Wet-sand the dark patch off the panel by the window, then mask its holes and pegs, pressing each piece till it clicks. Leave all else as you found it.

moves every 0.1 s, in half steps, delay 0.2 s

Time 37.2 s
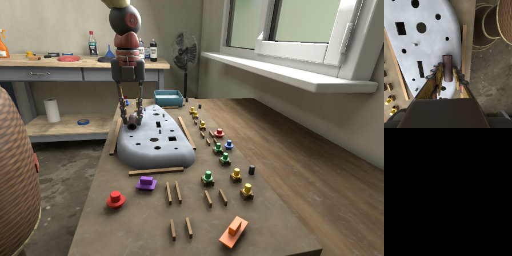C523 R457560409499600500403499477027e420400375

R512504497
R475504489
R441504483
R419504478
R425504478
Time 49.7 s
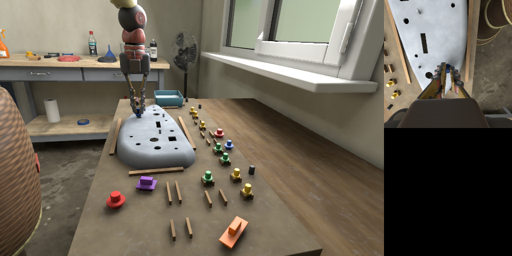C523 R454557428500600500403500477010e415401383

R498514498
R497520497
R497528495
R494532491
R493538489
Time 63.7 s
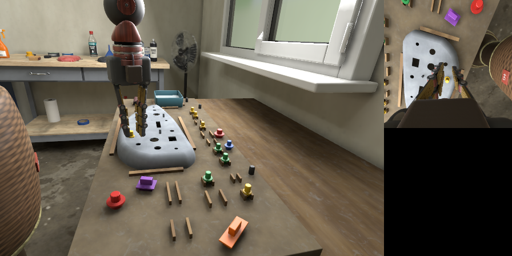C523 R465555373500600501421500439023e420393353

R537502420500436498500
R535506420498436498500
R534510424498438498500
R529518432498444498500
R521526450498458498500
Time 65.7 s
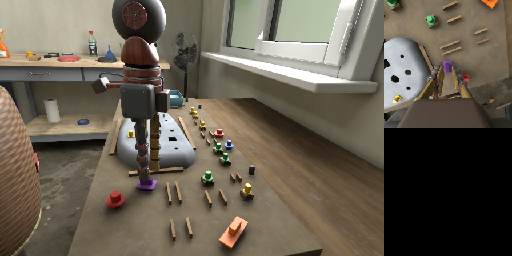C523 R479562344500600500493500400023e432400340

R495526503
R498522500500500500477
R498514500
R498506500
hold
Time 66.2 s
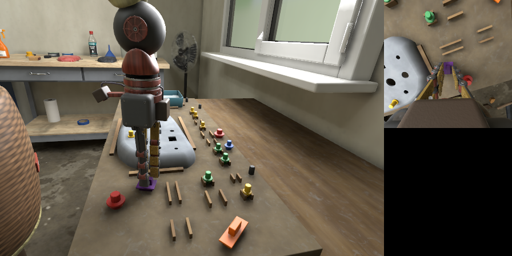C523 R479568345499600500492500400023e436403341

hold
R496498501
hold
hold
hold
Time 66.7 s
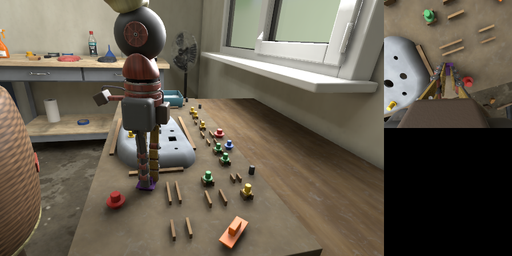C523 R479568345499600500492500400011e436404341

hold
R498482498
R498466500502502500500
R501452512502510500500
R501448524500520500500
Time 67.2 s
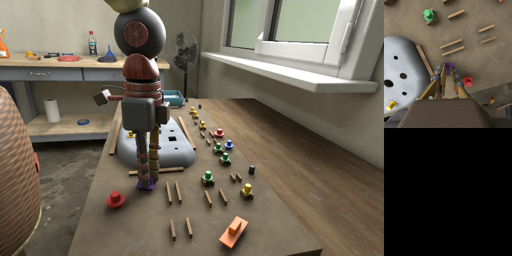C523 R479567345499600500492500400011e434402340

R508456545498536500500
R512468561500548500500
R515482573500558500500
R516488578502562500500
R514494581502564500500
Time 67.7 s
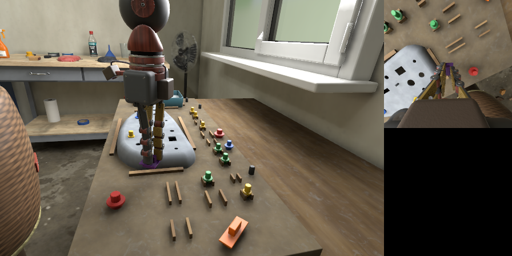C523 R481557355500600500465500406012e429397346

R514496579502566500500
R514496579502566500500
R514498579502566500500
R516498576502562500500
R512500569502556500500
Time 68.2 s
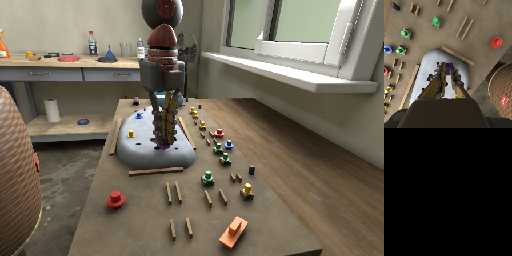C523 R485556375499600499420499440011e431400357

R510500553504544499500
R506504536502532500500
R504502518502518500500
hold
hold
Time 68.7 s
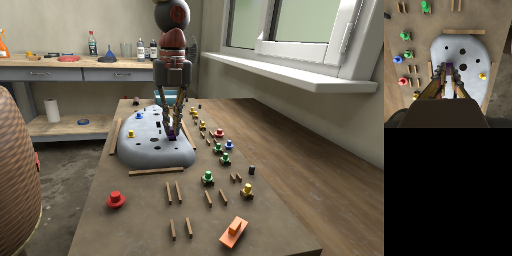C523 R487558389499600500403499476011e433402363

R497496497
hold
hold
hold
R500498498
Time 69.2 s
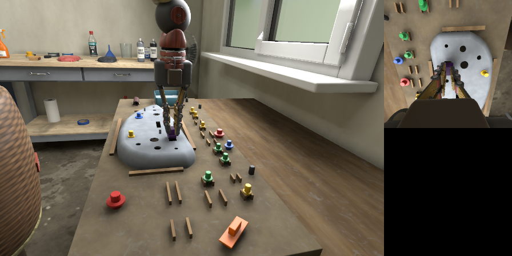C523 R488558389500600500403500477011e433402363

hold
hold
hold
hold
hold
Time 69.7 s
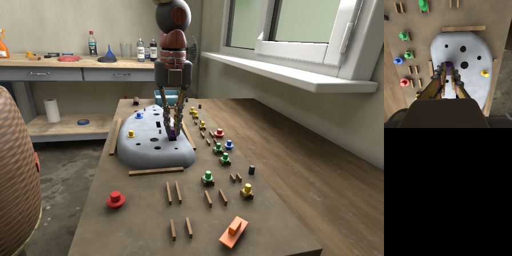C523 R488558389499600500403500477011e433402363

hold
R501498494
R500498492
R500500492500498500500
hold
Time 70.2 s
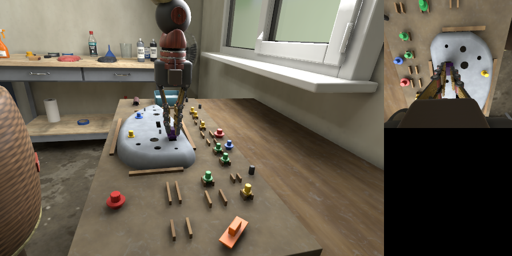C523 R488558389500600500403500477011e433402363

R500502498
R498506500
R498510498
R498512498
R498514498
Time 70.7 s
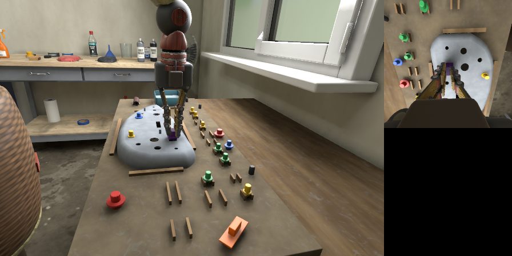C523 R488559388499600500403499476011e434404363

R495518497
R493522495
R488532494
R487540495
R486546493
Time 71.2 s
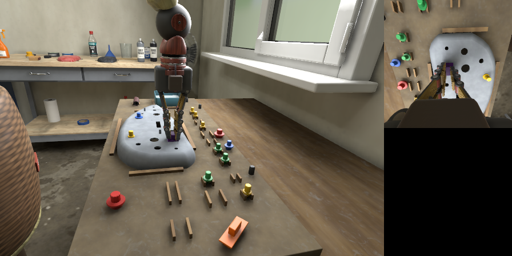C523 R488561388500600500403500476011e435405364

hold
hold
R491524496
R495506497500500502512
R497500497
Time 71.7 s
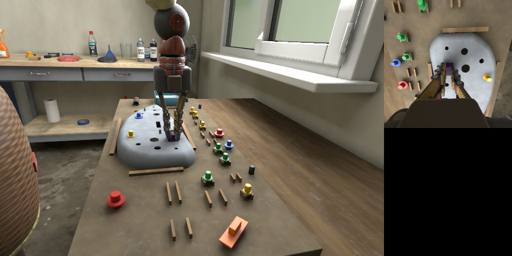C523 R488561388501600501403501476010e435405364

R498496498
hold
hold
hold
hold
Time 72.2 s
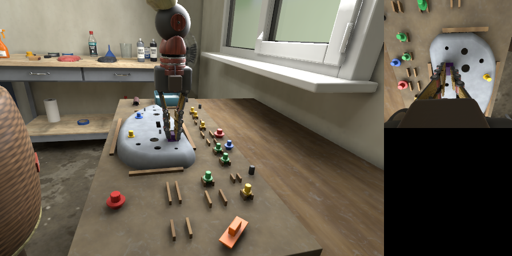C523 R488561388500600501403500476018e435404363

hold
hold
hold
hold
R500482498
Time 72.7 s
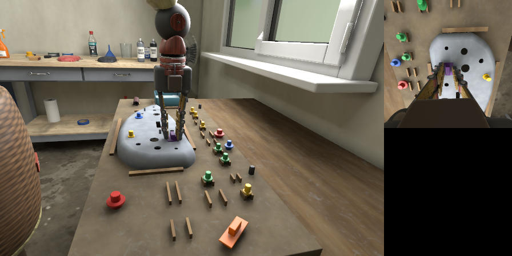C523 R488561388500600501403500476023e435404363

R500468498
R509466494500490500500
R518478488498476500500
R535488482498460500500
R544494478500450500500
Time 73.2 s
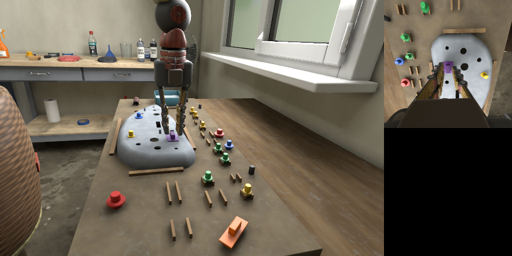C523 R489556387500600501404500471023e433402362

R549496474500444500500
R553496473500440500500
R553496471500436500500
R551498472500436500500
R551498474500436498500
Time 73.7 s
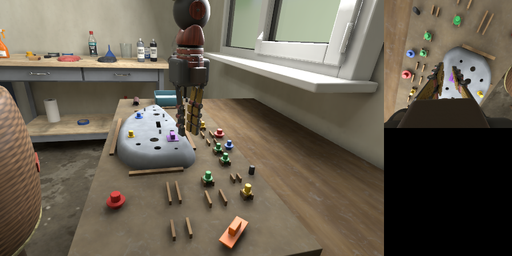C523 R501555382499600501427500432023e440405358

R553496473500438498500
R553496473500436498500
R553498471500436498500
R553498473500436498500
R553498473500438498500
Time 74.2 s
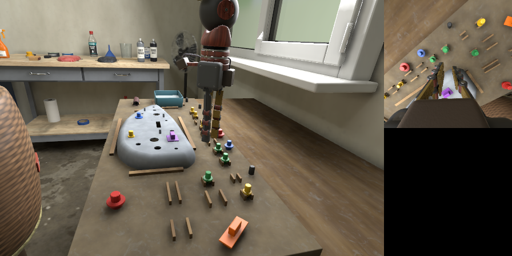C523 R515555375499600501475500403023e447410355

R551500474500438498500
R549504474500438498500
R551506474500436498500
R551508474498438498500
R548514477498442498500
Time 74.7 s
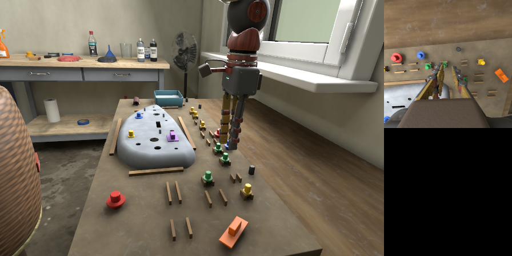C523 R529557369499600501529501404023e455416352

R543518480500450498500
R529524485500462500500
R518526490500474500500
R507518496500488498500
hold
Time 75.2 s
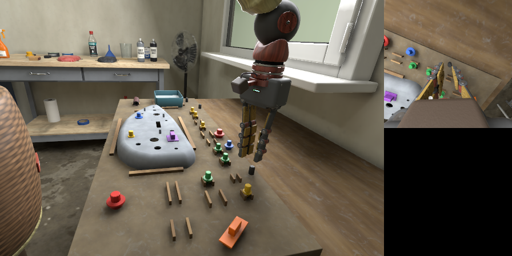C523 R540562363498600500567501426023e462425350

hold
hold
R496496499500500500500
hold
hold
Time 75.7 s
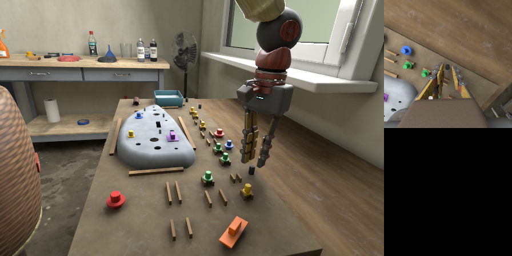C523 R541564363499600500569501428023e462425350

hold
hold
hold
R497496503
hold
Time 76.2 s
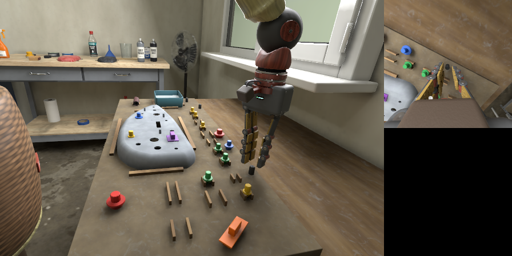C523 R541564363499600500569501428023e462425350

hold
hold
R496506499
R496518499
R496524499
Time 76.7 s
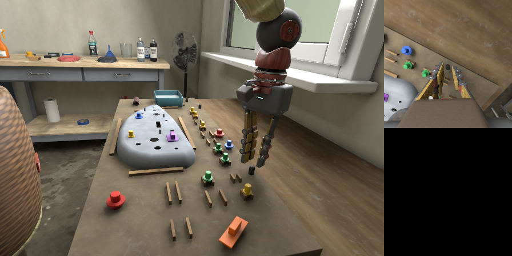C523 R541564363499600500569501428023e462426350

R498522500500500500477
R496514501
R496508501
hold
hold
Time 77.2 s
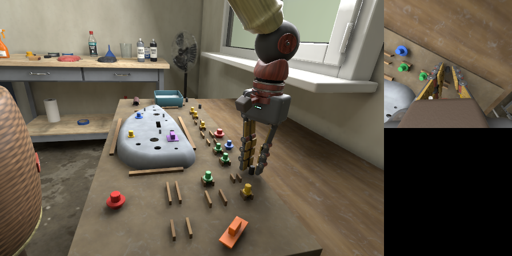C523 R540570363499600500569501428022e464429350

hold
hold
R498480500
R496462501
R487444505
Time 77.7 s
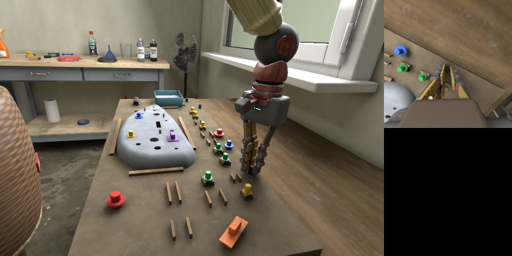C523 R540570363499600500569501428011e464429350

R468438513
R439440530
R412448545
R392464556
R386476559
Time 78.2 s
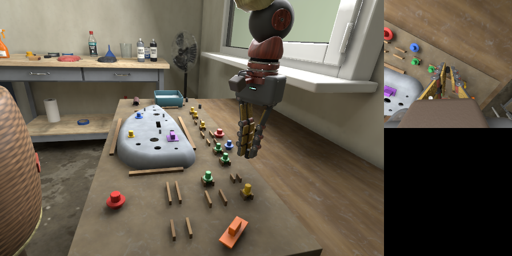C523 R532557367499600500569501428011e454415352

R382488560
R380494560
R380496560
R380498560
R386498557
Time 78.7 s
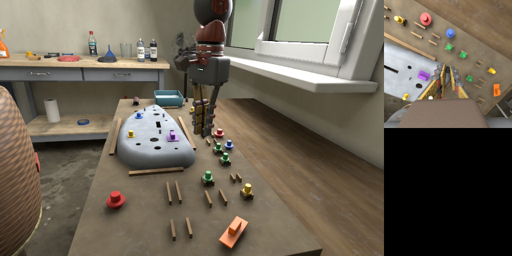C523 R504553382500600500569500428011e437403359

R397500552
R419506539
R445512527
R474510512
hold
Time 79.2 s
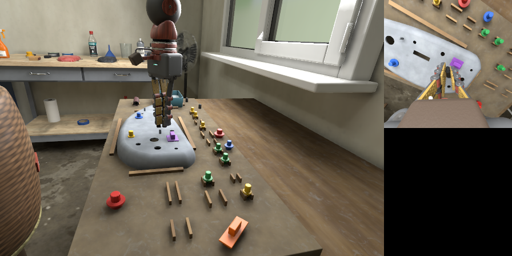C523 R479554394500600499569500428011e426399365

R500496498
hold
R498496498
hold
hold
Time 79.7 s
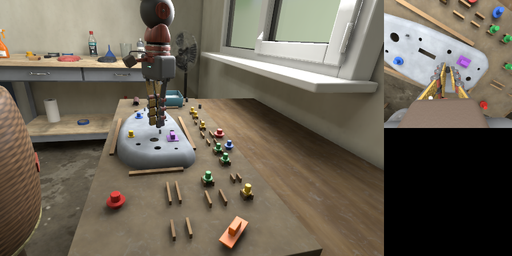C523 R477555395499600500569501428011e426399366

R502500498
hold
hold
hold
hold
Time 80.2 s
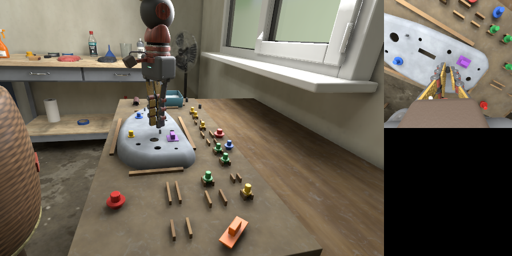C523 R477555395499600500569501428011e426399366

hold
hold
hold
R502498502
R505498503
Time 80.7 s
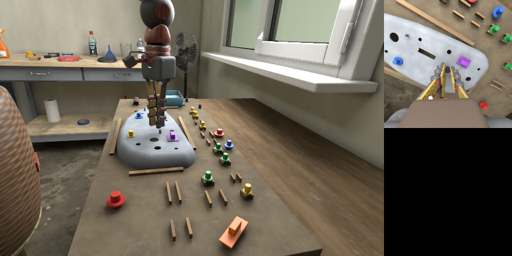C523 R477555395499600500569501428011e426399366

R505500503
R502502500
R500504498
R497506497
R497508497
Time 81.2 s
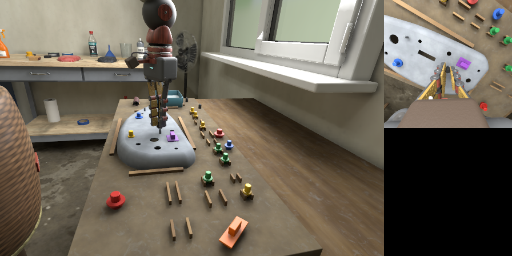C523 R478556396499600500569501428011e427400367

R500508498
R498506498
hold
hold
hold
